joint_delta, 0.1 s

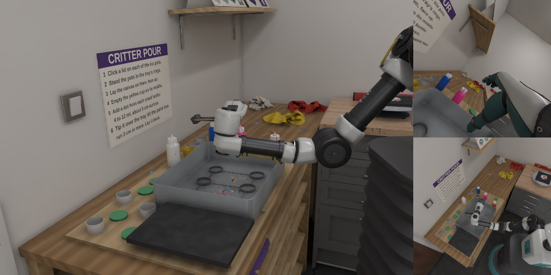R joints 31 5 69 -78 -99 82, 476 -445 223, -11 -69 -72, -12 -71 69, 96, tips 15 -12 123, 21 106 124, 4 106 125, -13 107 122, -28 104 102. Torso joints 445. Base. Camera 503 745 568, 5 -95 -32, -100 -4 -4

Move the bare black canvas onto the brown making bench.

R500501498501500501500i500500500r500500500 B515532493
